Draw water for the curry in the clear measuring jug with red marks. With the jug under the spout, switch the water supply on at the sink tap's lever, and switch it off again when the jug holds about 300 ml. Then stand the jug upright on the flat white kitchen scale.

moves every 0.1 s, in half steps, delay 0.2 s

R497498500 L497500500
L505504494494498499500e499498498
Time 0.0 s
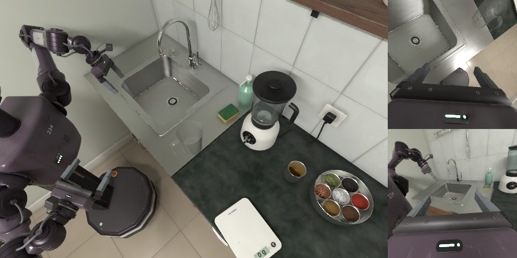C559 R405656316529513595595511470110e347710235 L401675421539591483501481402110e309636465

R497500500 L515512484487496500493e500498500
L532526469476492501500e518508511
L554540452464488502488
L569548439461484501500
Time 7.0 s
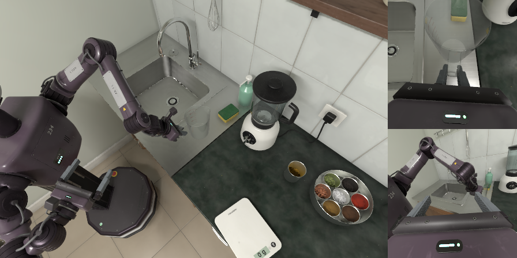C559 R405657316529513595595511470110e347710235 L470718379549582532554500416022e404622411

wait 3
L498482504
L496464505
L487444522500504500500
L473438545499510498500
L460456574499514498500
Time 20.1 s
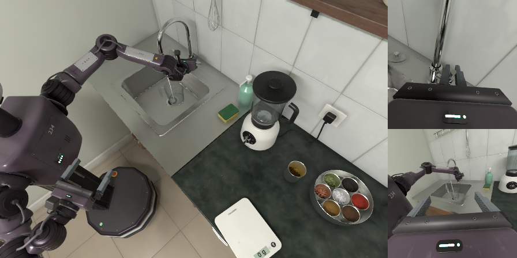C559 R405657316529514595595511470110e347710235 L486708497545526585589479460012e387654461

hold
hold
hold
hold
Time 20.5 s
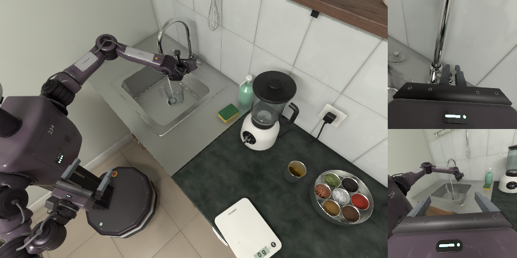C559 R405657316529514595595511470110e347710235 L486708497545526585589479460012e387654461

hold
hold
hold
hold
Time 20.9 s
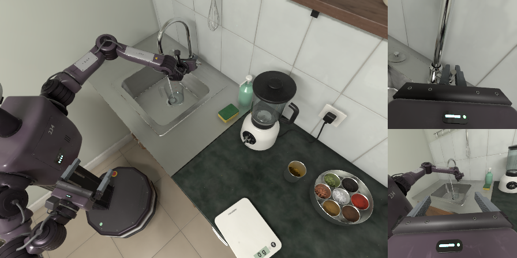C559 R405657316529514595595511470110e347710235 L486708497545526585589479460012e387654461

hold
hold
hold
hold
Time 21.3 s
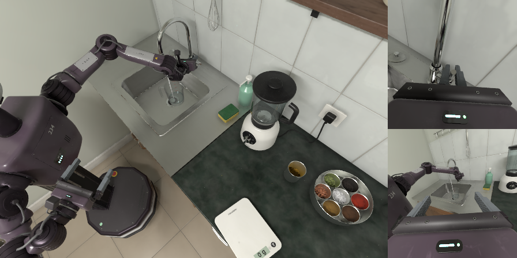C559 R405657316529514595595511470110e347710235 L486708497545526585589479460012e387654461

hold
hold
hold
hold
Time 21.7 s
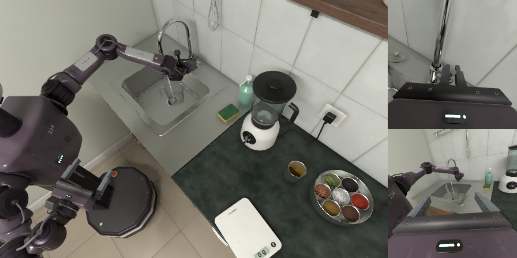C559 R405657316529514595595511470110e347710235 L486708497545526585589479460012e387654461

hold
hold
hold
hold
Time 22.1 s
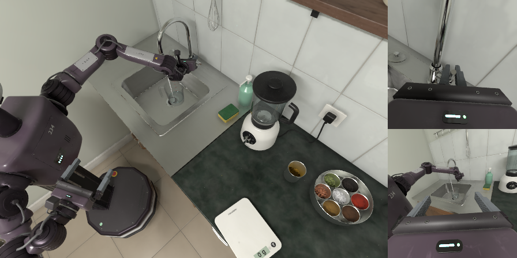C559 R405657316529514595595511470110e347710235 L486708497545526585589479460012e387654461

hold
hold
hold
hold
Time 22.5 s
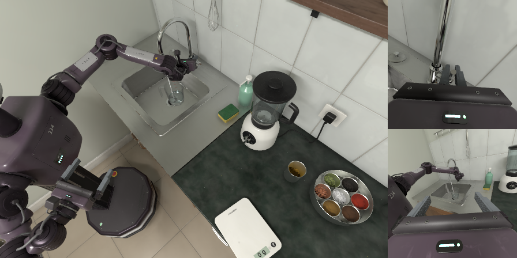C559 R405657316529514595595511470110e347710235 L486708497545526585589479460012e387654461

hold
hold
hold
hold
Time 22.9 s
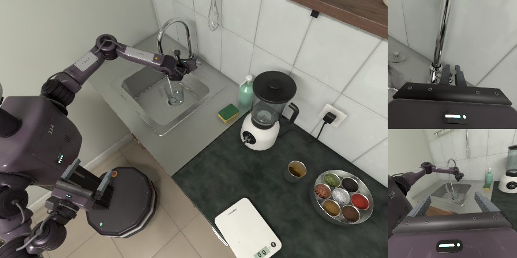C559 R405657316529514595595511470110e347710235 L486708497545526585589479460012e387654461

L492498503497500500500
L500496510486500511500
L510496517473500525500
L519494526467500532505
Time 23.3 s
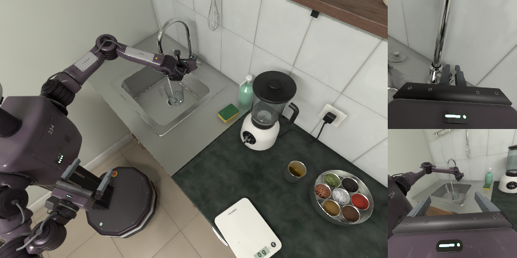C559 R405657316529514595595511470110e347710235 L486708497544527586589480460012e387654461

L521496529465500536500
L519498526468500531500
L514500522475500523500
L510500517484500515500
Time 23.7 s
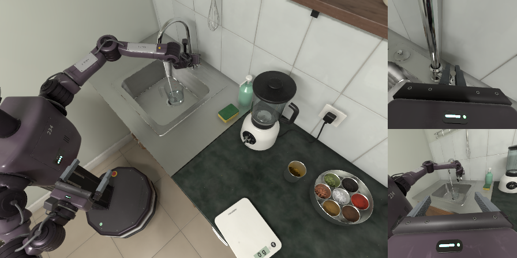C559 R405656316529513595595511469110e347710235 L489708500533556576593495463012e393652455

L505500514490500507500
L502498509496500501500
hold
L499498508
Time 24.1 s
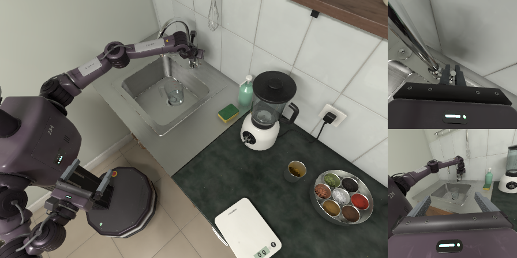C559 R405657316529513595595511469110e347710235 L492709502523570567593505463012e403653444

hold
L499498508498500497522
hold
hold
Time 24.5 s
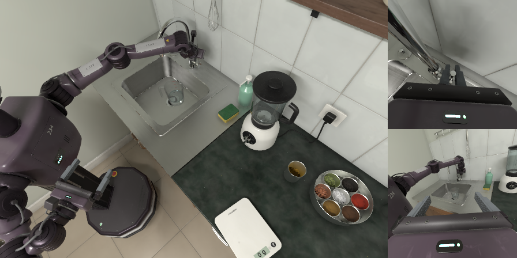C559 R405657316529513595595511469110e347710235 L492709502523570567593505463011e403653443

hold
L498500504
hold
L495494494502500499500
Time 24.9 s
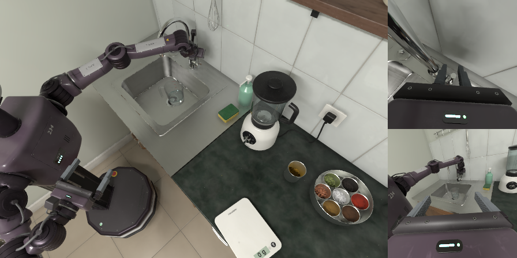C559 R405657316529514595595511470110e347710235 L492709503523571567593504463033e403653443

L491484484
L487474472
R497498500 L477468452500504500500
L468470429499510498505
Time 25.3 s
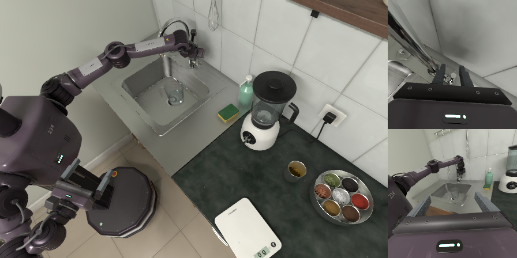C559 R405657316529514595595511469110e347710235 L492708502524570567593504463033e402652444

L460494420500516497500
L458522417502522496508e451500549
L458544417502526496500
L454556415502528496505
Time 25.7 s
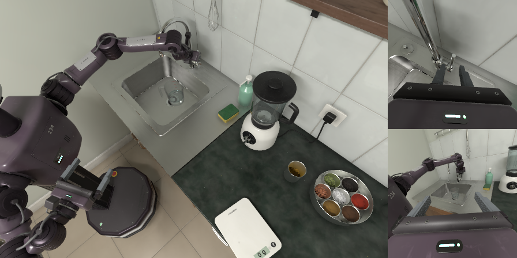C559 R405656316529514595595511470110e347710235 L486704489530570565590503456038e393647455

L448564416501532494500
L444566422501536494503
L434566437502540493500
L421568457502544493500
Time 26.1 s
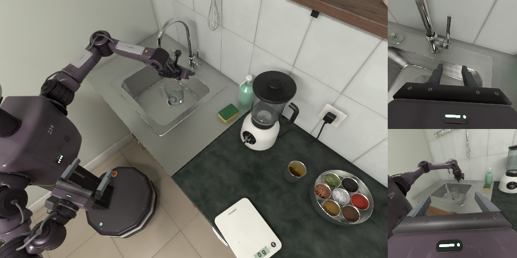C559 R405656316529514595595511470110e347710235 L476715470546567558578500438046e380651465

L416560480501544494500
L417550502501542494500
L417540522501542492503e334524504
L414534539503544490500e343500487
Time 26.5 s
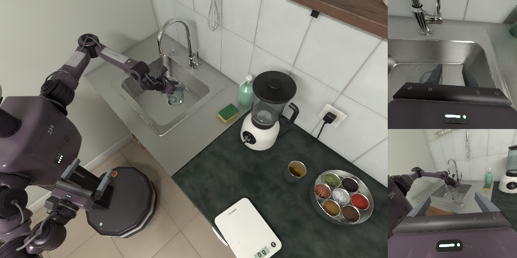C559 R405656316529514595595511470110e347710235 L460729461565564542556498417049e355661476

L410530549506546491500e361488474
L408530551504546489500e389482468
L408532551504542489500e417478472
L415530546504538492500e442480476
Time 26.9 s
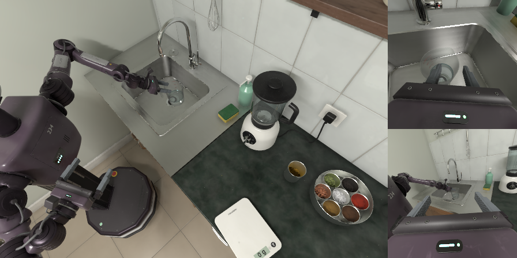C559 R405656316529514595595511470110e347710235 L442738468578559520526498404052e321663474

L429524538502534493503
L447518526501524494500
L468510514500514497500
R498500497 L485504504
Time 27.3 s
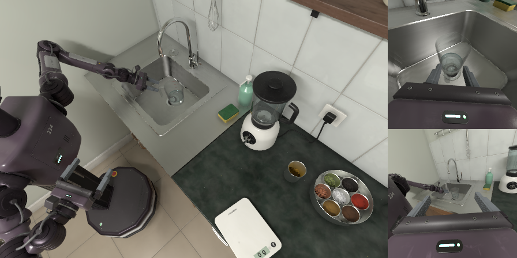C559 R405656316529514595595511470110e347710235 L424744478584554497497500400052e307659469

L496498501500502500500
hold
L499498498
hold
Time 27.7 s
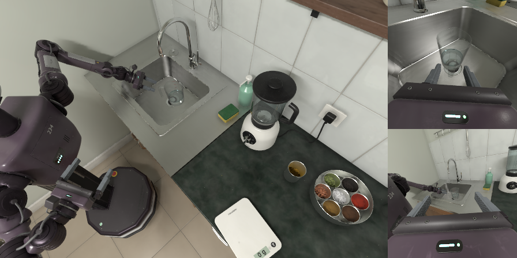C559 R405657316529514595595511469110e347710235 L420746480584553492491500400055e306658469

hold
hold
hold
hold
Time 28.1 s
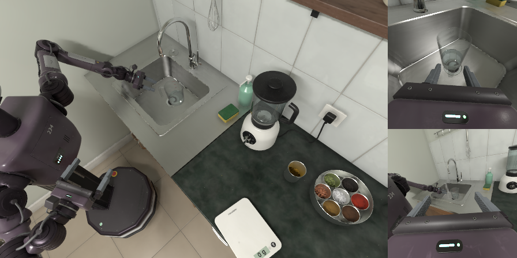C559 R405657316529514595595511469110e347710235 L420746480584553492490500400055e306658469

L499496496
hold
hold
L506508498
